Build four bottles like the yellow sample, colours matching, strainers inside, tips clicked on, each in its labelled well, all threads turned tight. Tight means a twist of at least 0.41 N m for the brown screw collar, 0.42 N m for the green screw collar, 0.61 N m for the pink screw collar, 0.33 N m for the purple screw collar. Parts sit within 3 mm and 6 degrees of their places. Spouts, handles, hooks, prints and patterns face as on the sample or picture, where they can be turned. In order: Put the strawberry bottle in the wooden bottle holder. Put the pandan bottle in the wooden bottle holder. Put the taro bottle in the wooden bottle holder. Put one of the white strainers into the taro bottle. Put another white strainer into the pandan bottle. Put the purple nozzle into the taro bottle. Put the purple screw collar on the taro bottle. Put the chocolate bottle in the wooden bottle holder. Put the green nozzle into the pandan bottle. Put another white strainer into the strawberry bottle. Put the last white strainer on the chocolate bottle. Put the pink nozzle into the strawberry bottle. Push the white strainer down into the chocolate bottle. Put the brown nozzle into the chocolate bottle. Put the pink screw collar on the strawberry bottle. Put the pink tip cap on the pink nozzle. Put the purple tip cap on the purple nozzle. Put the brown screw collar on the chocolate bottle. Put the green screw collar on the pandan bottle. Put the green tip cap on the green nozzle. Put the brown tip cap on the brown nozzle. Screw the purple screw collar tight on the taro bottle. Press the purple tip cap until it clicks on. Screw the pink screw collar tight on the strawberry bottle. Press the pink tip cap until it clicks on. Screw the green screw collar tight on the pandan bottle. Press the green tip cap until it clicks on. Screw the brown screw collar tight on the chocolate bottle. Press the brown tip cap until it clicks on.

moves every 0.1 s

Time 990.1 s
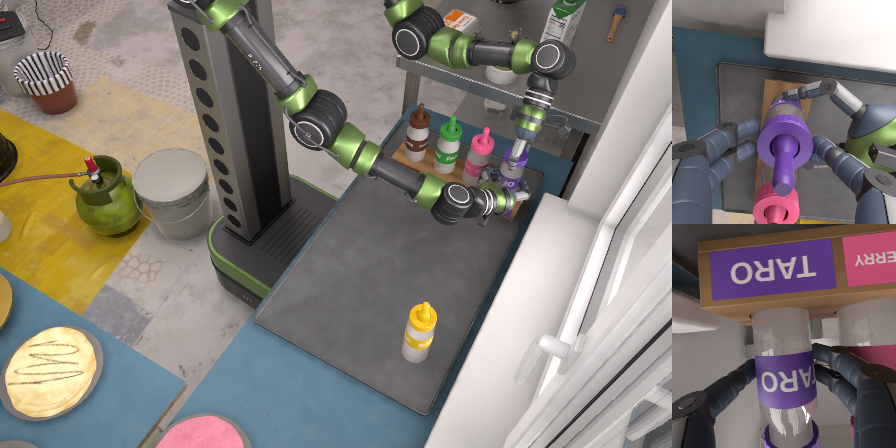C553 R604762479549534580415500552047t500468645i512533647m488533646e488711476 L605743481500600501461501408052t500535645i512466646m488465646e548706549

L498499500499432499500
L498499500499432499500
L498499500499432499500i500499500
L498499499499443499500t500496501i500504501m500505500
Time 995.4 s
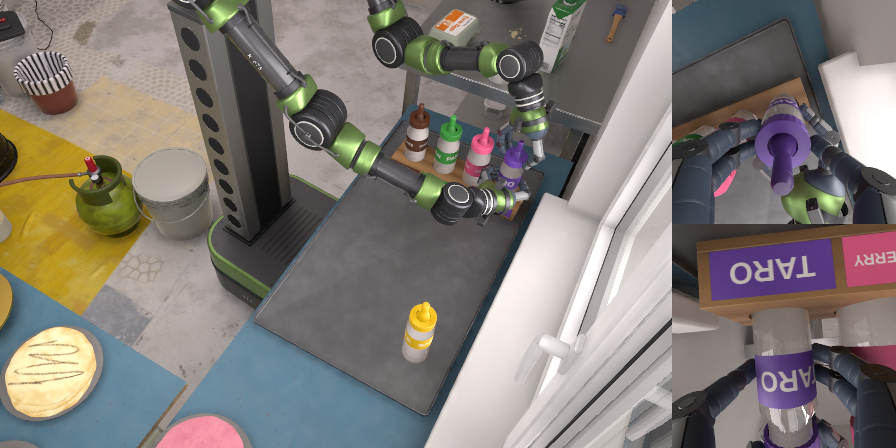C553 R604762479549534580415500552047t500468645i512533647m488533646e488711476 L605744480500600500553500415048t500533645i512469646m488468647e536715553

L499500501500537500500t500492499i500505499m500506499
L499499501500557500500t500483496i500512497m500512497
L500499501500565500500t500477493i500517496m500517496
L500499500499568500500t500479493i500515496m500515496
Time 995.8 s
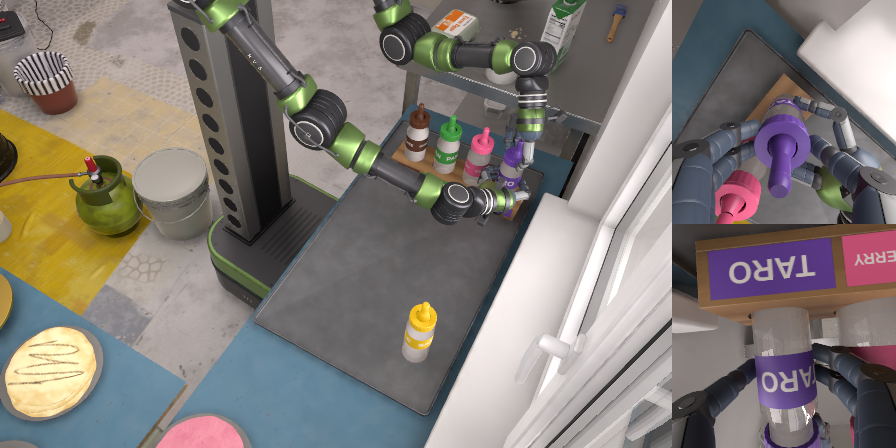C553 R604762479549534580415500552047t500468645i512533647m488533646e488711476 L605744481501600501498501400044t500531645i512470646m488469646e541713552

L500498500499568501500t500480494i500516496m500516496
L499498500499568501500t500482495i500515497
L499498500500565501500t500487497i500511498m500512498
L499498500499548500500t500495499i500504499m500504499
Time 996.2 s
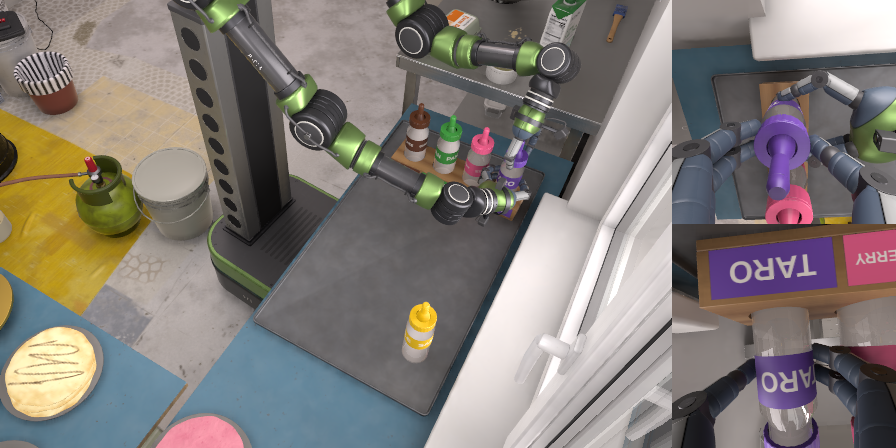C553 R604762479549534580415500552047t500468645i512533647m488533646e488711476 L605744480501600500431501427044t500531645i512470646m488469646e550704548

L499498500500525500500t500501500i500499500m500499500
L499499501500492500500t500502500i500498500m500498500
L499499501500463500500t500503500i500497500m500496500
L499499501500444500500i500497500
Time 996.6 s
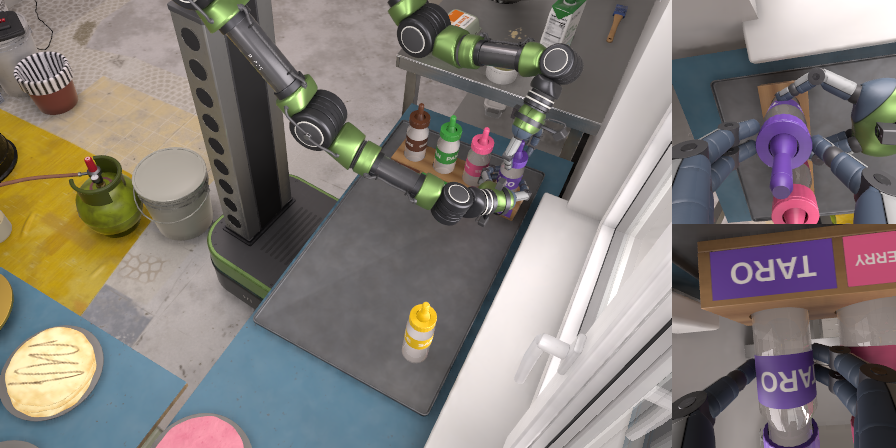C553 R604762479549534580415500552047t500468645i512533647m488533646e488711476 L605744480501600501437501422050t500534645i512467646m488467646e550703547

L498499501499435500500i500497500
L498499500499433500500
L498499500499432500500
L498499500499432500500
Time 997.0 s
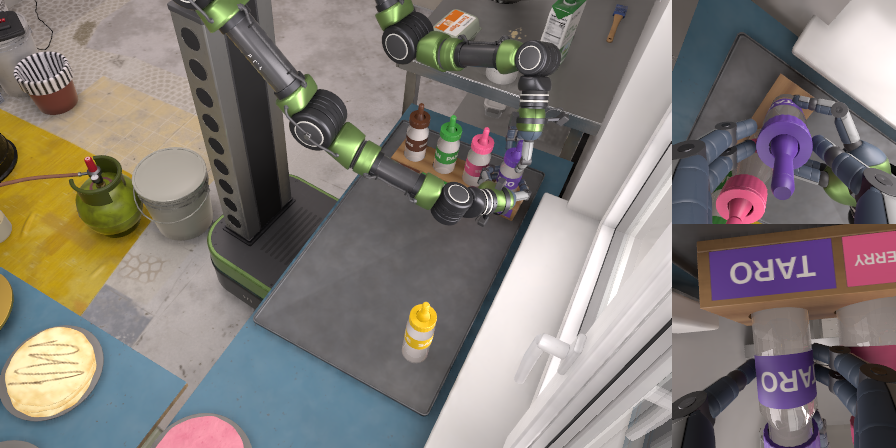C553 R604762479549534580415500552047t500468645i512533647m488533646e488711476 L605744481500600501507501400053t500535645i512465646m488465646e542712552

L498499499499435499500t500496500i500504500m500504500
L499499499499452499500i500505500m500505500
L499499499499475499500t500500501
L499499500500509499500t500500501i500500501m500500501
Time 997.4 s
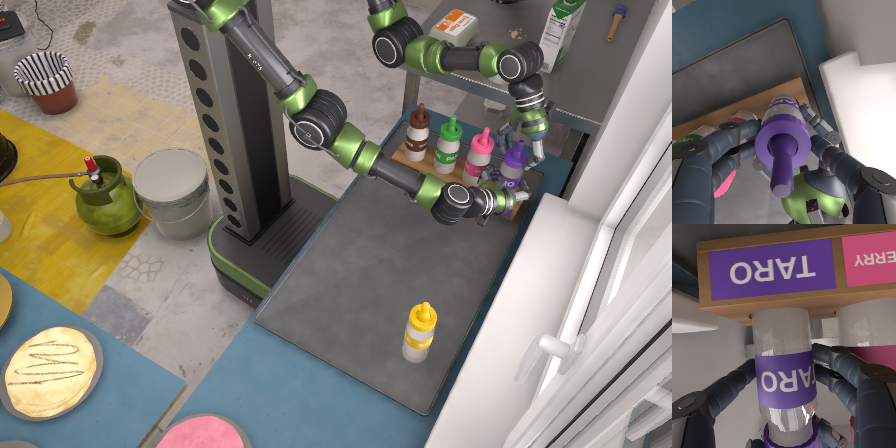C553 R604762479549534580415500552047t500468645i512533647m488533646e488711476 L605744480500600500553500415048t500533645i512469646m488468646e536715553

L499499501500537500500t500492498i500505499m500505499
L499499501500557500500t500482495i500512497m500512497
L500499501500565500500t500476492i500518495m500518495
L500498500499568500500t500479494i500516496m500516496
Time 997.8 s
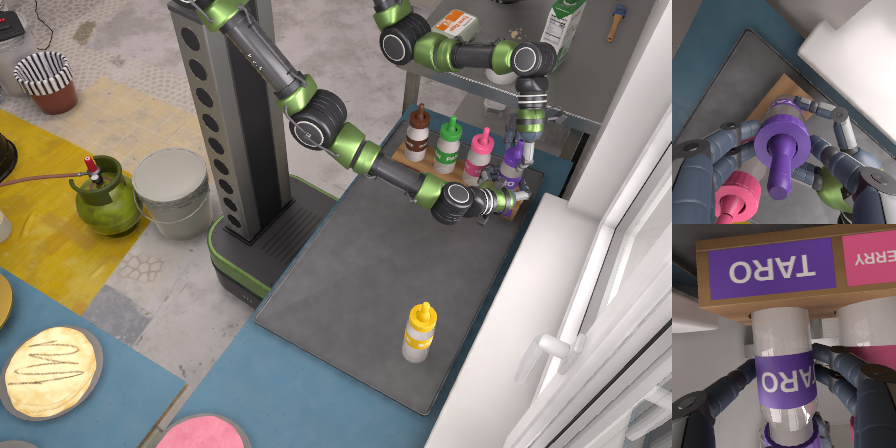C553 R604762479549534580415500552047t500468645i512533647m488533646e488711476 L605744481501600501498501400043t500530644i512470646m488470646e541713552

L499498500499568500500
L499498500499568501500t500482496i500515497
L499498500499565501500m500515497
L499497500499547501500t500483496i500514497m500514497
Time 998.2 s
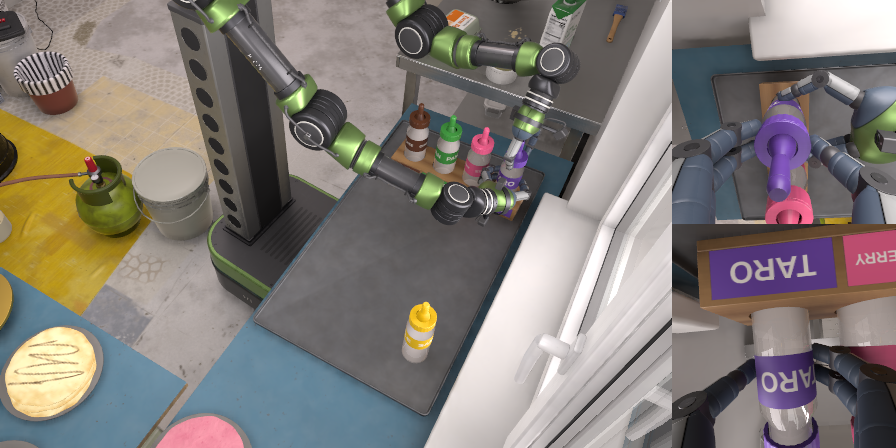C553 R604762479549534580415500552047t500468645i512533647m488533646e488711476 L605744481501600500431501427044t500531645i512470646m488470646e549704548

L499497500500527501500t500483496i500513497m500513497
Lt500484496i500512497m500512497
L499498500500503500500t500485497i500511498
Lt500486497m500511498
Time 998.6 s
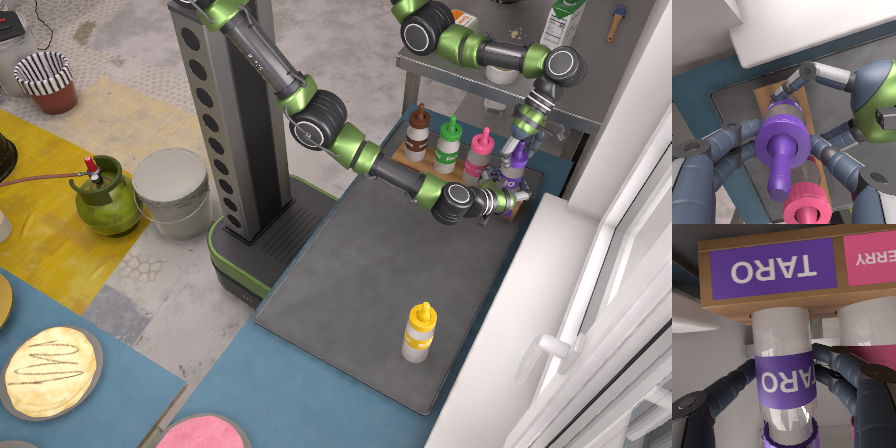C553 R604762479549534580415500552047t500468645i512533647m488533646e488711476 L605744480500600500421500439044t500531645i512470646m488470646e552700546

L499498500
Lt500493498i500505499m500506499
L499499501500502500500t500500499i500501500m500501500
L499499501500491500500t500502500i500499500m500499500
L499499501500471500500t500502500i500497500m500497500
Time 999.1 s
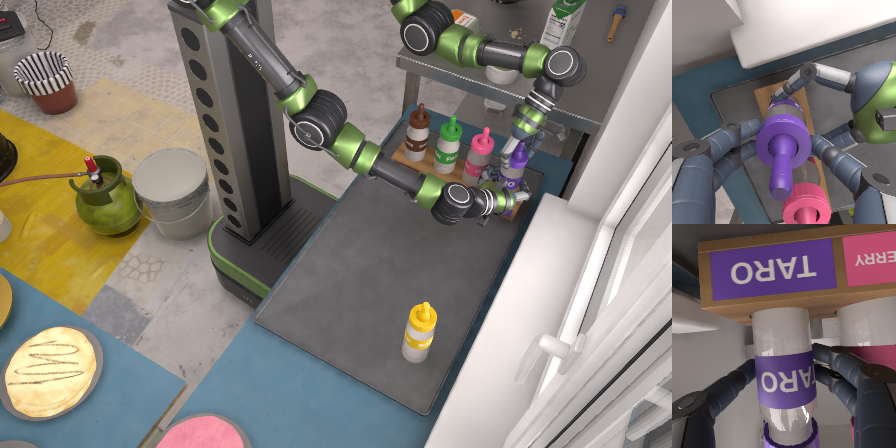C553 R604762479549534580415500552047t500468645i512533646m488533646e488711476 L605744480500600500423500436047t500533645i512469647m488469647e552700546

L499499501500450500500t500503500i500496500m500496500
L499499501500438500500
L498499501500434500500t500502500
L498499500499433500500i500498500
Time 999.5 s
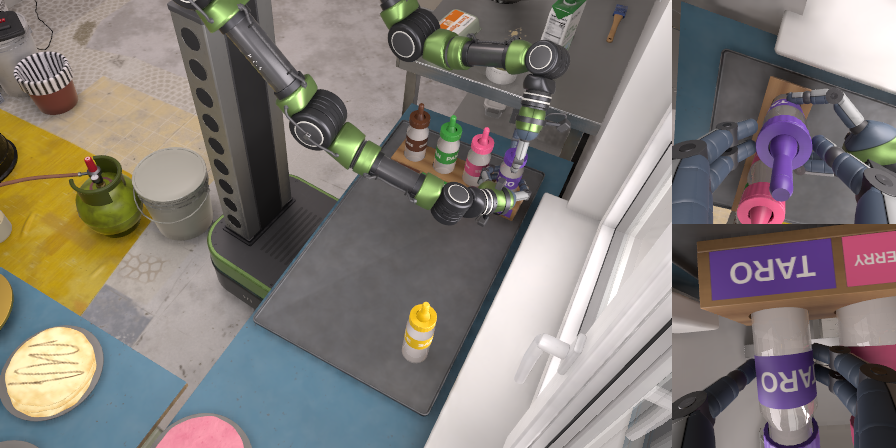C553 R604762479549534580415500552047t500468645i512533646m488533646e488711476 L605744481500600501479501402053t500536645i512466646m488465647e546709551

L498500500499432499500m500499500
L498499500499432499500
L498499499499443499500t500496500i500505500m500505500
L499498499499462499500i500505500
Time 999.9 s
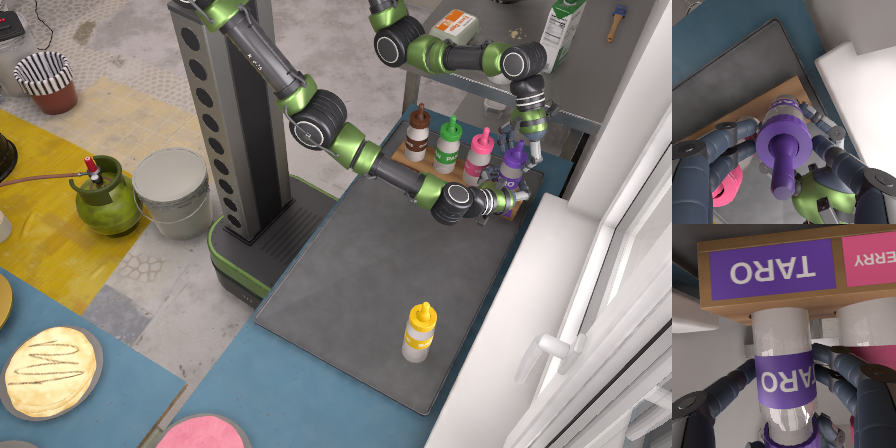C553 R604762479549534580415500552047t500468645i512533646m488533646e488711476 L605744481500600500547500412051t500535645i512467647m488467647e537715553

L499499499499492499500t500496500
L499500501500524500500t500500501i500501500m500501500
L499500501500548500500t500492499i500506499m500507499
L499499501500562500500t500483496i500512497m500513497
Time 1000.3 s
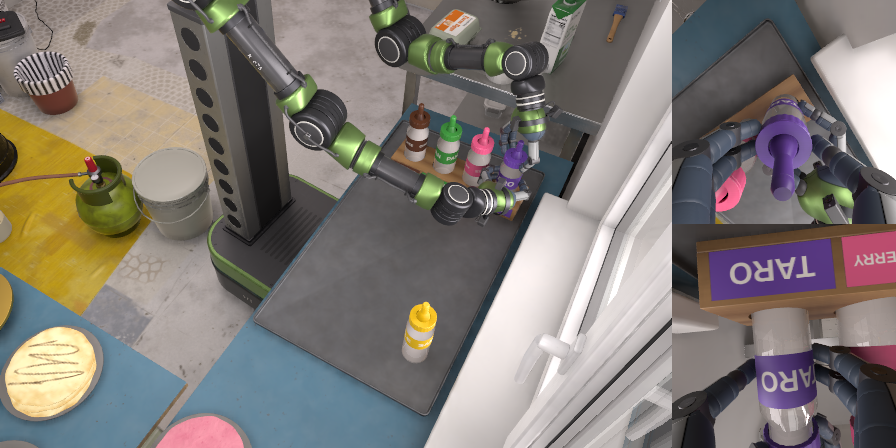C553 R604762479549534580415500552047t500468645i512533647m488533646e488711476 L605744481500600501525501403046t500532645i512470646m488470647e538714553

Rt500520495i500480495 L500499500500567500500t500477493i500517496m500517496
L499498500499568500500t500480494i500514496m500515496
L499498500499568500500t500482495i500515497m500516496
L499498500499568501500t500484496i500514497m500515497
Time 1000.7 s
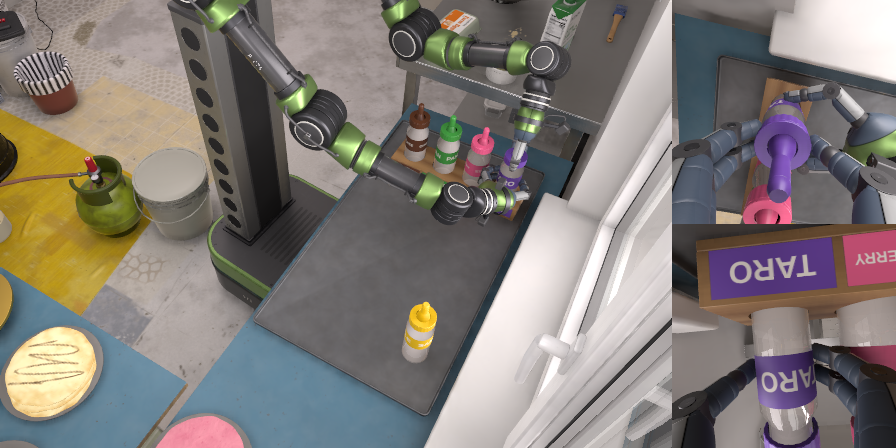C553 R604762479549534580415500552048t500468645i512533646m488533646e488711476 L605744481501600501461501408043t500530645i512470646m488470646e546708550

L499498500500558501500t500492499i500507499m500507499
L499498500500539501500t500499500i500499500m500500501
L499498500500508500500t500501500i500498500m500498500
L499499500500476500500t500502500i500497500m500497500
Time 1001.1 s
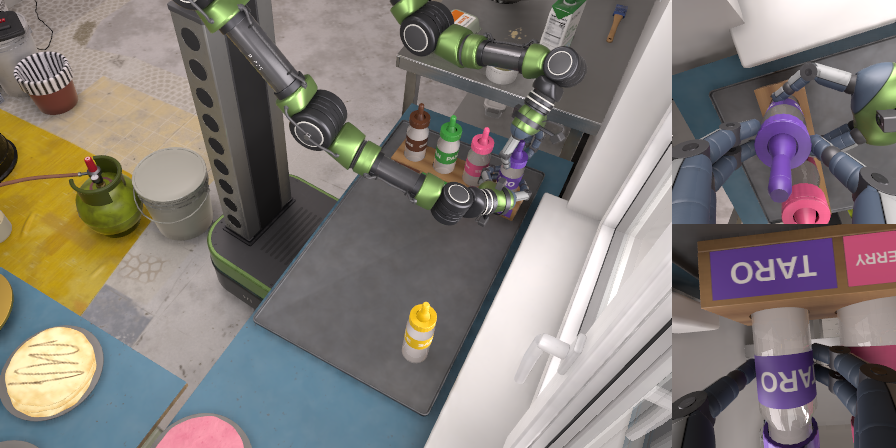C553 R604762479549534580415500552048t500468645i512533646m488533646e488711476 L605744480500600500422500438046t500532645i512469646m488469647e552701546

L499499501500451500500t500503500i500497500m500496500
L499499501499438500500i500497500m500497500
L499499501499433500500t500502500
L498499500499433499500
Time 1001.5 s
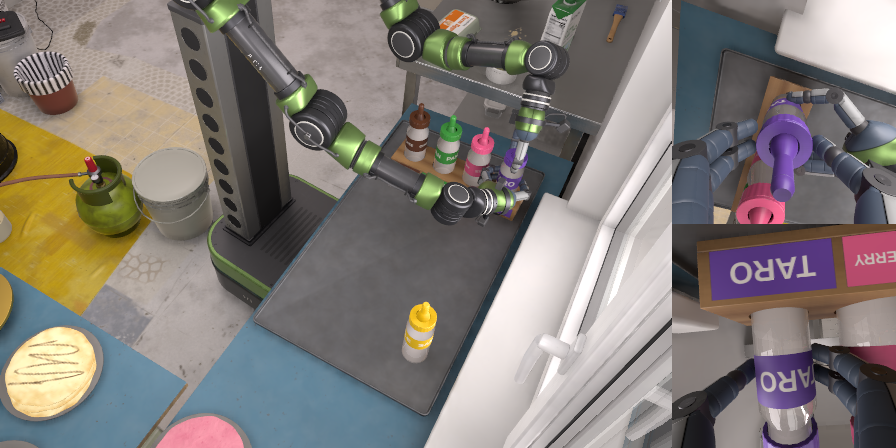C553 R604762479549534580415500552048t500468645i512532646m488532646e488711476 L605744481500600501479501402053t500535645i512466646m488465647e545709551

L498499500499432499500
L498499500499432499500i500499500
L499499499499443499500t500495500i500505500m500505499
L499499499499462499500
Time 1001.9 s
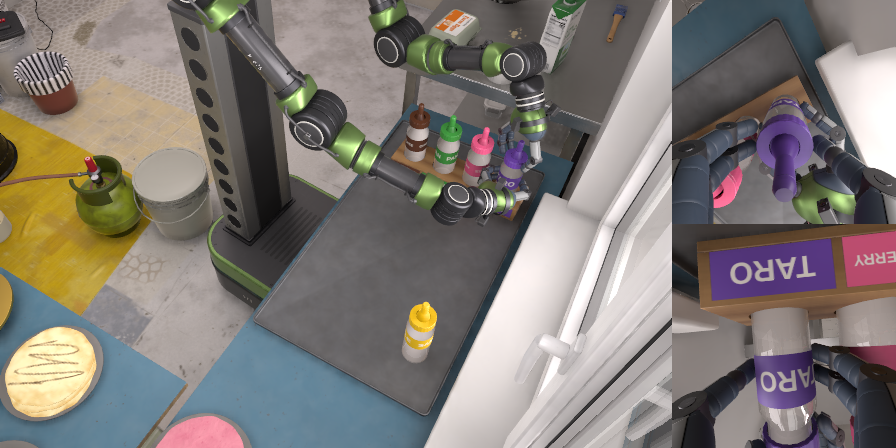C553 R604762479549534580415500552048t500468645i512532646m488532646e488711476 L605744481500600501547500412050t500534645i512467646m488467647e537715553

L499499499499484499500m500505500
L499500500499501500500t500502500i500501500m500500501
L499500501500516500500t500492498i500505499m500506499
L499500501500530500500t500483496i500512498m500513497
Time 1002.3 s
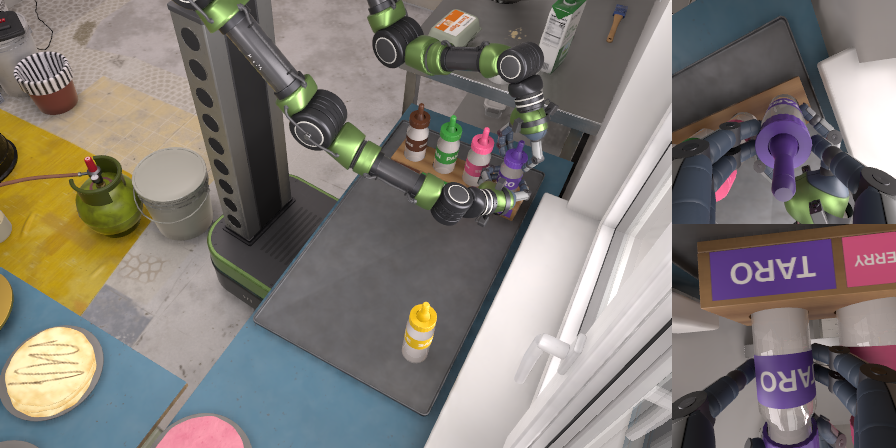C553 R604762479549534580415500552048t500468645i512532646m488532646e488711476 L605744480500600500547500412046t500532645i512469646m488469647e536715553

L499500501500536500500t500476493i500517496m500518495
L499500501500535500500
L499499500500530500500t500477493i500518495m500518495
L499499500500527500500
